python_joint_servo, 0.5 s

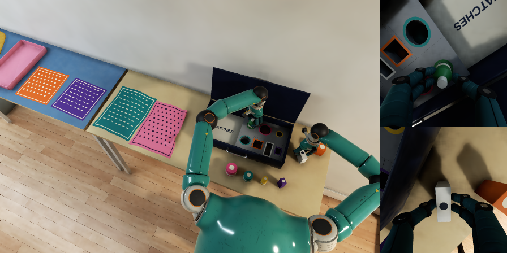R joints 103 70 -71 105 -87 87 -59, 511 -209 51, 1 0 -100, 46 -89 0, 24, tips 0 -21 146, 12 20 147, -12 20 147. L joints 125 39 -95 62 -70 82 91, 620 68 80, -2 -1 -100, 72 69 -2, 28, tips 0 22 145, 12 -23 146, -12 -22 146. Torso joints 382. Base. Camera -173 132 1329, 47 17 -87, 27 -96 -4
right.servo_j([1.792, 1.222, -1.238, 1.836, -1.525, 1.519, -1.029])
right.gripper.move(0.024)
right.move_thumb(0.000, -0.021, 0.146)
right.move_index(0.012, 0.020, 0.147)
right.move_middle(-0.012, 0.020, 0.147)
left.servo_j([2.183, 0.675, -1.655, 1.077, -1.220, 1.433, 1.581])
left.gripper.move(0.028)
left.move_thumb(0.000, 0.022, 0.145)
left.move_index(0.012, -0.023, 0.146)
left.move_middle(-0.012, -0.022, 0.146)
torso.move(0.382)
base.move(0.000, 0.000, 0.000)

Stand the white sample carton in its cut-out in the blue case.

right.servo_j([1.785, 1.221, -1.240, 1.838, -1.533, 1.511, -1.028])
right.gripper.move(0.007)
right.move_thumb(0.000, -0.010, 0.141)
right.move_index(0.012, 0.012, 0.144)
right.move_middle(-0.012, 0.010, 0.144)
left.servo_j([2.147, 0.666, -1.665, 1.084, -1.239, 1.393, 1.587])
left.gripper.move(0.013)
left.move_thumb(0.000, 0.013, 0.142)
left.move_index(0.012, -0.014, 0.144)
left.move_middle(-0.012, -0.014, 0.144)
